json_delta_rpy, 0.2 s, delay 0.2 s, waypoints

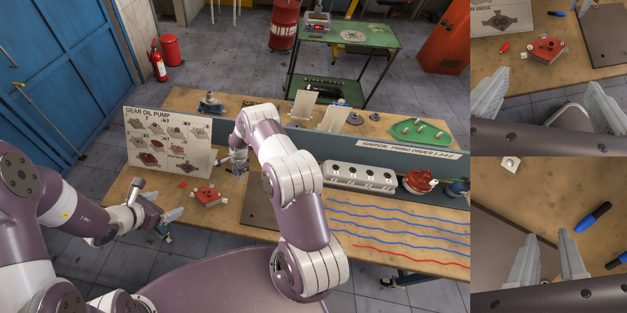R 507 -192 96, 1 -1 -100, 97 24 1, 26. L 358 95 283, 45 -51 -73, -75 -66 -1, 94. Base. Camera 14 -22 908, 58 -18 -79, -30 -95 0

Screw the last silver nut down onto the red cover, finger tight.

{"right": {"position": {"x": -0.7, "y": -39.9, "z": 0.0}, "rotation": {"roll": -0.4, "pitch": 0.3, "yaw": 9.5}}, "left": {"position": {"x": -0.1, "y": -0.1, "z": 0.0}, "rotation": {"roll": 0.0, "pitch": -0.1, "yaw": 0.0}}, "base": {"forward": 0.0, "left": 0.2, "turn_left": 0.0}}
